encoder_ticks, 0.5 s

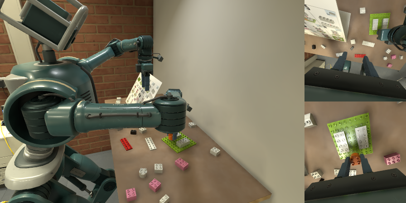R joints 90 18 -101 84 -89 78 -130, 489 -44 819, 1 0 -100, 28 -96 0, 30. L joints 113 33 -90 105 -67 98 -106, 397 102 1035, -1 0 -100, 0 -100 0, 49. Torso joints 314. Base. Camera 191 -659 1287, 28 88 -39, 95 -30 0
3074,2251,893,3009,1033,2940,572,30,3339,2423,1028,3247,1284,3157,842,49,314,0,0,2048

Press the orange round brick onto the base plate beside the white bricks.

3041,2245,879,2991,1013,2912,570,20,3339,2424,1028,3248,1284,3157,842,49,314,0,0,2048
